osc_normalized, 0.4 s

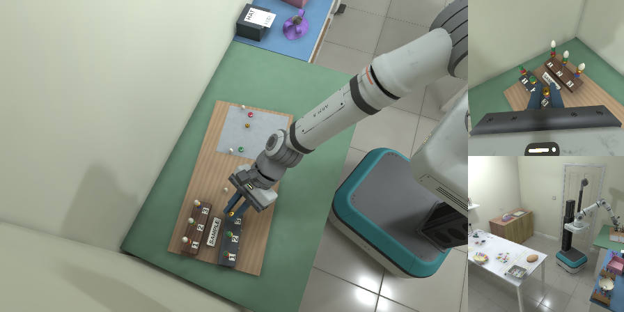R 426 622 123, 9 73 -67, 99 -12 0, 16. Camera 275 721 900, 30 -26 -92, -73 -68 -5

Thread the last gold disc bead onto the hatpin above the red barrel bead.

[0.001, 0.000, -0.055, 0.000, 0.000, 0.000, 0.37]
